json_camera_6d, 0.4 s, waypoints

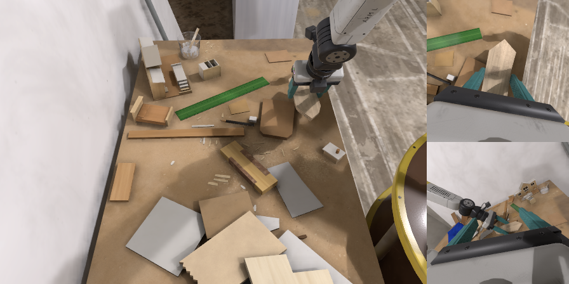R 402 -364 848, -90 43 -3, -24 -44 86, 110. L 251 -135 941, 2 26 96, 100 -2 -2, 67. Camera 714, -3 -64 -77
{"right": {"position": [0.402, -0.364, 0.848], "rotation": [-0.357, -0.787, -0.503, -0.240, -0.444, 0.864], "gripper": 0.110}, "left": {"position": [0.251, -0.135, 0.941], "rotation": [-0.016, -0.964, 0.264, 1.000, -0.020, -0.015], "gripper": 0.067}}

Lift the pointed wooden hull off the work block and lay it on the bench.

{"right": {"position": [0.401, -0.364, 0.848], "rotation": [-0.357, -0.786, -0.504, -0.239, -0.445, 0.863], "gripper": 0.110}, "left": {"position": [0.292, -0.118, 0.985], "rotation": [0.002, -0.963, 0.269, 1.000, -0.006, -0.027], "gripper": 0.057}}
